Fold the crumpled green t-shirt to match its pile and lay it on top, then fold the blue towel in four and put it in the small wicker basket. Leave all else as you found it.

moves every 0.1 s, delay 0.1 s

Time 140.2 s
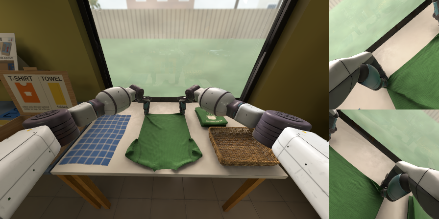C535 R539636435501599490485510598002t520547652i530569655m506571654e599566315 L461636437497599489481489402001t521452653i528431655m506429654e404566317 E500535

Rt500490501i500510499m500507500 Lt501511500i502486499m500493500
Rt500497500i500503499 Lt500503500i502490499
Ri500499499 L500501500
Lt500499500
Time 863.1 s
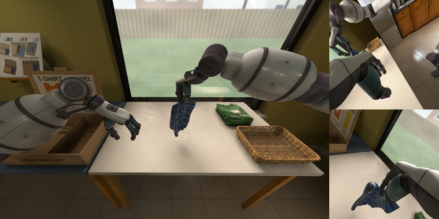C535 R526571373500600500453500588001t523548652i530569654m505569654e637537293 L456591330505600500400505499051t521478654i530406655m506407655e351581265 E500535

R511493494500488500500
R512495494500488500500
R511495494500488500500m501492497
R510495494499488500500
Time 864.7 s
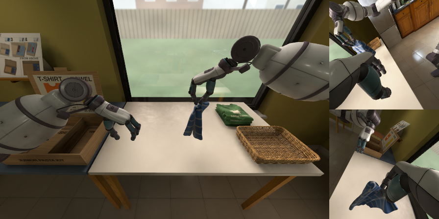C535 R543565362500600501406500535000t524548652i530569654m506568654e648540281 L456591330505600500400505499051t521478654i530406655m506407655e351582265 E500535

R510498494499487500500
R510499494500488499500
R510499494500488499500
R511499493499488500500
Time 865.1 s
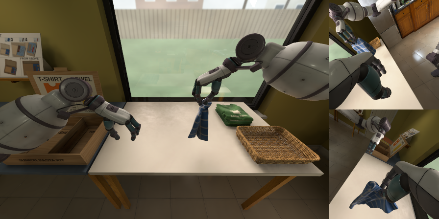C535 R547564360500600501402500519000t524548652i529569654m506568654e648541281 L456591330505600500400505499051t521478654i530406655m506407655e351582265 E500535

R511499493499488500500
R508500495500491500500
R505500497500494500500
R503500498499496499500
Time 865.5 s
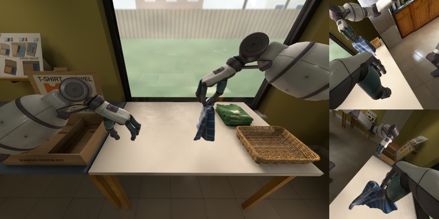C535 R551564357499600500400499503000t524548652i529569654m506568654e648542280 L456591330505600500400505499051t521478654i530406655m506407655e351582265 E500535

hold
hold
hold
hold
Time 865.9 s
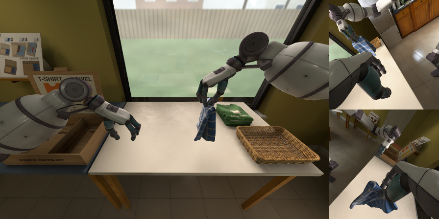C535 R552564357500600500400500501000t524548652i529569654m506568654e648542281 L456591330505600500400505499051t521478654i530406655m506407655e351582265 E500535

hold
hold
hold
hold
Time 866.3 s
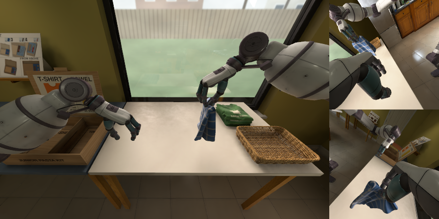C535 R552564357500600500400500501000t524548652i529569654m506568654e648542281 L456591330505600500400505499051t521478654i530406655m506407655e351582265 E500535

hold
hold
hold
hold
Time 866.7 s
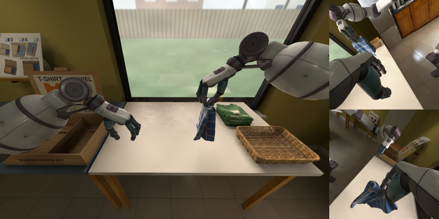C535 R552564357500600500400500501000t524548652i529569654m506568654e648542281 L456591330505600500400505499051t521478654i530406655m506407655e351582265 E500535

hold
hold
hold
hold
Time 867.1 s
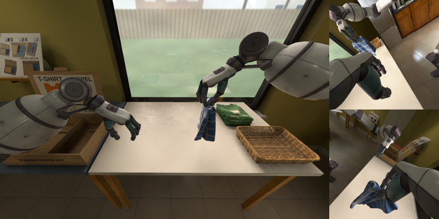C535 R552564357500600500400500501000t524548652i529569654m506568654e648542281 L456591330505600500400505499051t521478654i530406655m506407655e351582265 E500535

hold
hold
hold
hold
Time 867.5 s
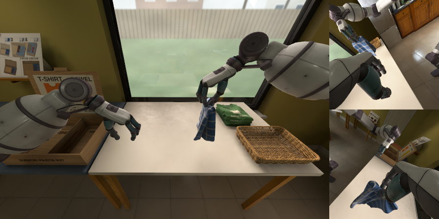C535 R552564357500600500400500501000t524548652i529569654m506568654e648542281 L456591330505600500400505499051t521478654i530406655m506407655e351582265 E500535

hold
hold
hold
B500498500
B500494500
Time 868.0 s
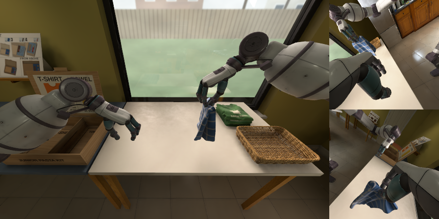C535 R552564357500600500400500501000t524548652i529569654m506568654e648542281 L456591330505600500400505499051t521478654i530406655m506407655e351582265 E500535

B500490500
B500485500
B500479500
B500475500
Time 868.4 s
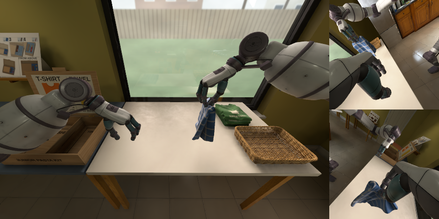C535 R552564357500600500400501501000t524548652i529569654m506568654e648542281 L456591330505600500400505499051t521478654i530406655m506407655e351582265 E500535

B500472500
B500469500
B500466500
B500464500
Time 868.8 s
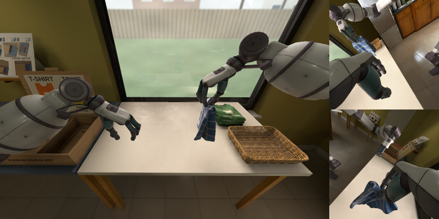C535 R552564357500600500400500501000t524548652i529569654m506568654e650542281 L456591330505600500400505499051t521478654i530406655m506407655e353582265 E500535

B500463500
B500463500
B500463500
B500464500
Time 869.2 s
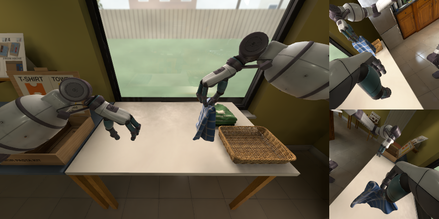C535 R552564357500600500400500501000t524548652i529569654m506568654e650542281 L456591330505600500400505499051t521478654i530406655m506407655e352582265 E500535

B500466500
B500469500
B500472500
B500475500
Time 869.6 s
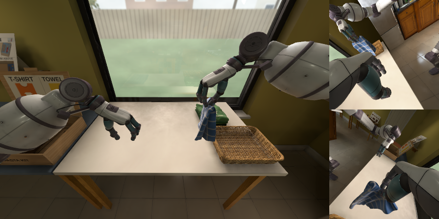C535 R552564357500600500400500501000t524548652i529569655m506568654e649542281 L456591330505600500400505499051t521478654i530406655m506407655e352582265 E500535

B500479500
B500484500
B500489500
B500494500
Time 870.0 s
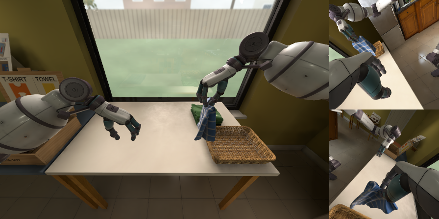C535 R552564357500600500400500501000t524548652i529569655m506568654e648542281 L456591330505600500400505499051t521478654i530406655m506407655e350582265 E500535

hold
hold
hold
hold
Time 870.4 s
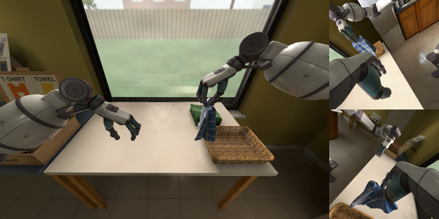C535 R552564357500600500400500501000t524548652i529569654m506568654e648542281 L456591330505600500400505499051t521478654i530406655m506407655e351582265 E500535

hold
hold
hold
hold
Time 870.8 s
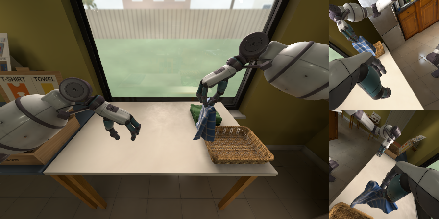C535 R552564357500600500400500501000t524548652i529569654m506568654e648542281 L456591330505600500400505499051t521478654i530406655m506407655e350582265 E500535

hold
hold
hold
hold
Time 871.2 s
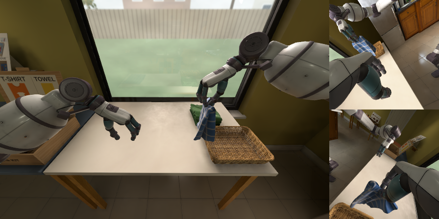C535 R552564357500600500400500501000t524548652i529569654m506568654e648542281 L456591330505600500400505499051t521478654i530406655m506407655e351582265 E500535

hold
hold
hold
hold
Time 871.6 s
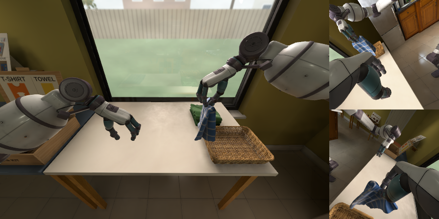C535 R552564357500600500400500501000t524548652i529569654m506568654e648542281 L456591330505600500400505499051t521478654i530406655m506407655e351582265 E500535

hold
hold
hold
hold
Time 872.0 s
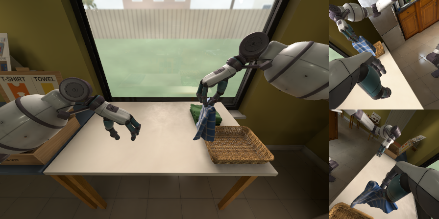C535 R552564357500600500400500501000t524548652i529569654m506568654e648542281 L456591330505600500400505499051t521478654i530406655m506407655e351582265 E500535

hold
hold
hold
hold
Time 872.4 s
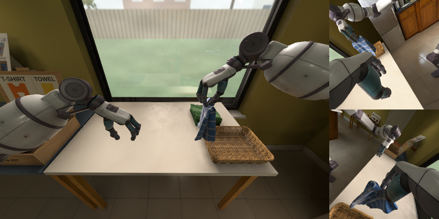C535 R552564357500600500400500501000t524548652i529569654m506568654e648542281 L456591330505600500400505499051t521478654i530406655m506407655e351582265 E500535

hold
hold
hold
hold
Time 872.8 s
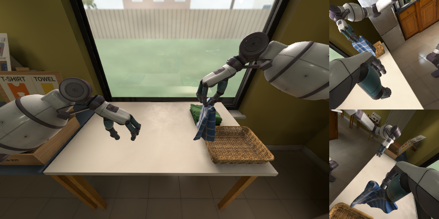C535 R552564357500600500400500501000t524548652i529569654m506568654e648542281 L456591330505600500400505499051t521478654i530406655m506407655e351582265 E500535

hold
R497504498500500501500
R494509496500500502500
R492515495500500503500
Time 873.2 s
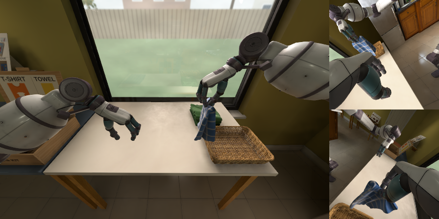C535 R551565356499600500400499501000t524548652i529569655m506568654e648544280 L456591330505600500400505499051t521478654i530406655m506407655e351582265 E500535

R492518494500500505500
R493520493500500505500
R496520494501500505500
R499521495501500505500
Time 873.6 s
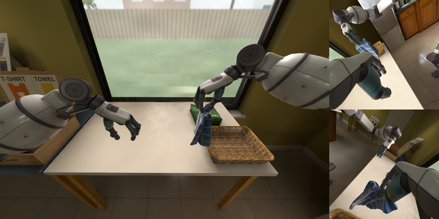C535 R547573354493600500400493501000t524548652i529569655m506568654e650549277 L456591330505600500400505499051t521478654i530406655m506407655e351582265 E500535

R503522495500500504500e508508487
R505521496500500504500
R506520496500500504500
R509516498500500504500
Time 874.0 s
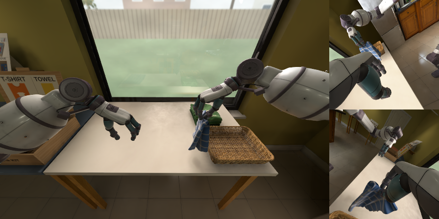C535 R548582352487599501401487501000t524548652i529569655m506568654e654553272 L456591330505600500400505499051t521478654i530406655m506407655e351582265 E500535

R511512499500500504500
R516509499500500503500
R520508499500500503500
R523507499500500503500
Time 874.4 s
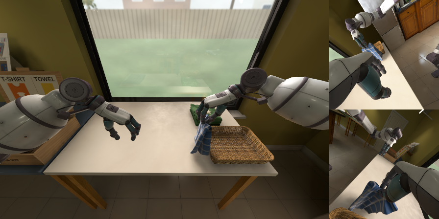C535 R553587351482598501402482501000t524548652i529569655m506568654e656555267 L456591330505600500400505499051t521478654i530406655m506407655e351582265 E500535

R526506500500500502500e509498484
R527506500499500502500i500483493
R526506500499500502500
R523508500500500502500
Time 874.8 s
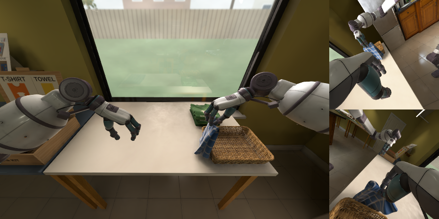C535 R563590351478598500402478501000t525548652i530569655m506568654e659555261 L456591330505600500400505499051t521478654i530406655m506407655e351582265 E500535

R522509500500500502500
R521510500
R520510500500500501500
R520511500
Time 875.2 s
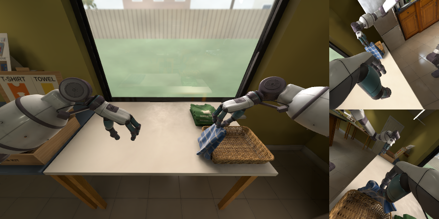C535 R574594351475597500403475501000t525548652i531569655m506568654e662556255 L456591330505600501400505499051t521478654i530406655m506407655e351582265 E500535

R520512500e504498491
R520513500500500500500e503498493
R519513500500500501500e503500493
R519514500
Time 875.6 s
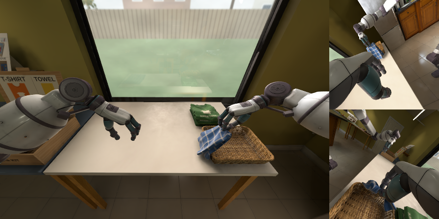C535 R583599351474597500403474501000t525548652i531569655m506568654e664556251 L456591330505600501400505499051t521478654i530406655m506407655e351582265 E500535

R518514500
R515511500
R510509500500500500500
R505504500
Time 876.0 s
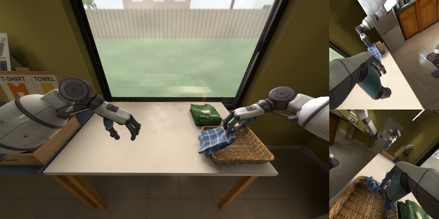C535 R589604351473596500404473502000t525548652i531569655m506568654e664556249 L456591330505600501400505499051t521478654i530406655m506407655e351581265 E500535

R502501500
hold
hold
hold
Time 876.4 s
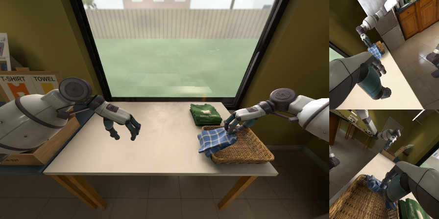C535 R591605351473596500404473502000t525548652i531569655m506568654e664556249 L456591330505600500400505499051t521478654i530406655m506407655e351581265 E500535

hold
hold
R500500500500499501500
hold
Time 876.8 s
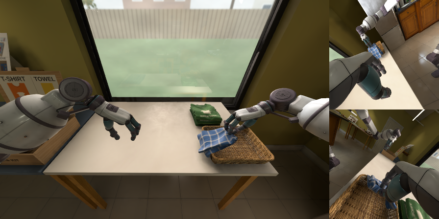C535 R591605351473596500404473501000t525548652i531569655m506568654e664556249 L456591330505600500400505499051t521478654i530406655m506407655e351581265 E500535

R500500500500500500500
hold
hold
hold
R500501500
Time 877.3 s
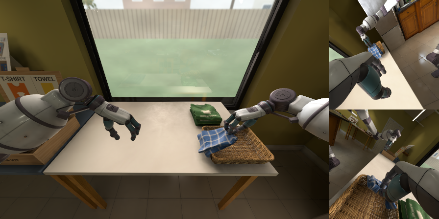C535 R590605351473596500404473501000t525548652i531569655m506568654e664556249 L456591330505600500400505499051t521478654i530406655m506407655e351581265 E500535

R503504500
R507507500
R511511501
R513514501
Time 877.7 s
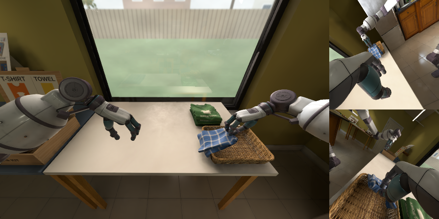C535 R593608351472596500404472501000t525548652i531569655m506568654e664557248 L456591330505600500400505499051t521478654i530406655m506407655e351581265 E500535

R514515500500500499500
R515514500
R514514500500500499500
R514514500
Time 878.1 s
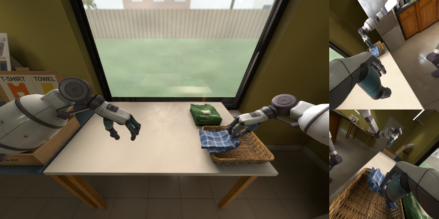C535 R599614351473596500404473501000t525548652i531569655m506568654e664558247 L456591330505600501400505499051t521478654i530406655m506407655e351581265 E500535

R514513501500500499500
R513512501e500499500
R513512500500500498500
R513512500500500497500
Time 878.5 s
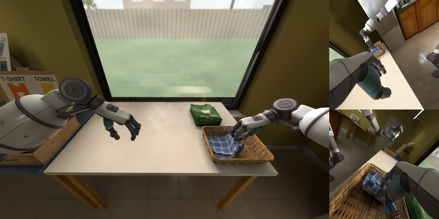C535 R605620351474597500403474501000t525548652i531569655m506568654e664559247 L456591330505600501400505499051t521478654i530406655m506407655e351582265 E500535

R512512500500500497500
R512512501500500498500
R512511500500500498500
R512510500500500497500
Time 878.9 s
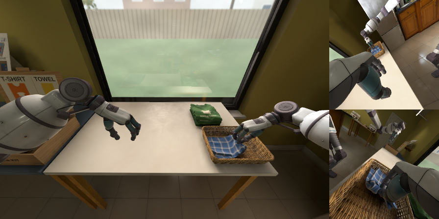C535 R611625351478597500403478501000t525548652i531569655m506568654e664560247 L456591330505600500400505499051t521478654i530406655m506407655e351582265 E500535

R511509500500500497500
R511508500500500498500
R511507500500500497500
R511506500500500497500
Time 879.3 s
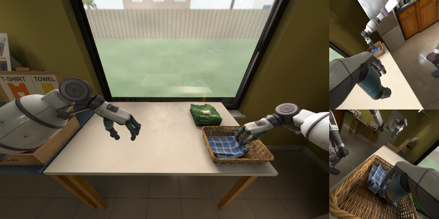C535 R615629351481598500402481502000t525548652i531569655m506568654e664560247 L456591330505600500400505499051t521478654i530406655m506407655e351582265 E500535

R511506500500500497500
R511505500500500497500
R511504500500500497500
R510504500500500497500
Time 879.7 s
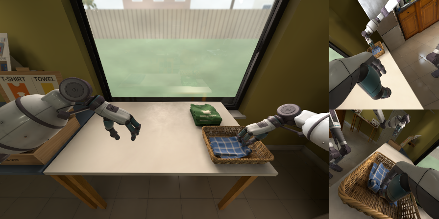C535 R621631351485599500401485501000t525548652i531569655m506568654e664560247 L456591330505600500400505499051t521478654i530406655m506407655e351582265 E500535

R508503500
R506502500500500498500
hold
hold
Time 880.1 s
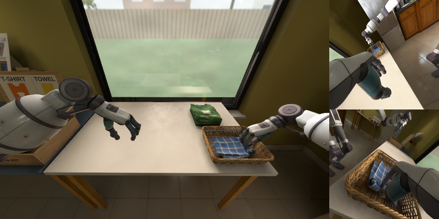C535 R624632351488599500401488502000t525548652i531569655m506568654e664560247 L456591330505600500400505499051t521478654i530406655m506407655e351582265 E500535

hold
hold
R500500500500500498500t499523491i498484493
R500501500500500496500t498514495i498491496m500499498
R501501500500500495500t497496499i499505499m500509499
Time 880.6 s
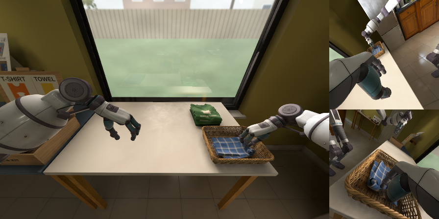C535 R624632351489599500401489502000t525548652i531569655m506568654e664560247 L456591330505600500400505499051t521478654i530406655m506407655e351582265 E500535

R502501500500500495500t497484501i500515500m500516500e501494501
R502500500500500495500t497481501i501516500m500516501
R502499500500500495500i500513501m500510501
R503497500500500495500t500494500i500505500
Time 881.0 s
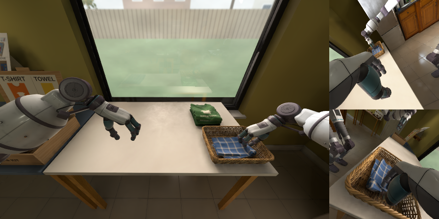C535 R625632351497600500400497502025t522536653i530581654m506582654e665558247 L456591330505600500400505499051t521478654i530406655m506407655e351581265 E500535

R505496500500500495500t500499500i500501500
R505495500500500495500i500499500
R504494500500500496500m500499500
R505492500500500497500
